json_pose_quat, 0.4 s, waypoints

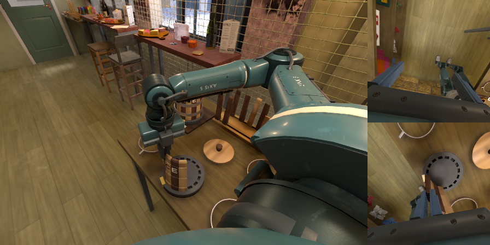R 356 -227 1033, 0 0 -100, -32 -95 0, 7. L 371 412 1297, 0 0 -100, 0 -100 0, 110. Base. Head -43 41. Camera 90 -57 1425, 55 -51 -66, -68 -73 0
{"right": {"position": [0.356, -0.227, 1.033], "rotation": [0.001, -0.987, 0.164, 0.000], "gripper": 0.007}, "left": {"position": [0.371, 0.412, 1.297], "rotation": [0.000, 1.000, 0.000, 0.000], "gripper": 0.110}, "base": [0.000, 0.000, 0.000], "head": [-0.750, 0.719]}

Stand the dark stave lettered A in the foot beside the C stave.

{"right": {"rotation": [0.000, -0.987, 0.163, 0.000], "gripper": 0.026}, "left": {"position": [0.372, 0.412, 1.297]}, "head": [-0.748, 0.720]}
